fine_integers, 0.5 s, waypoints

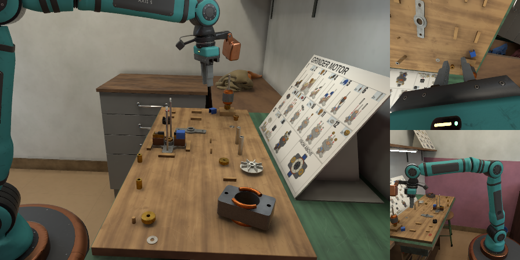R 621 436 161, 9 6 -99, -58 81 0, 28. Camera 807 -484 357, -22 90 -38, 97 25 2
62110,43586,16111,-9284,28908,476,2825

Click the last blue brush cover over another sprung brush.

62675,51964,8961,-10866,26847,1424,2825
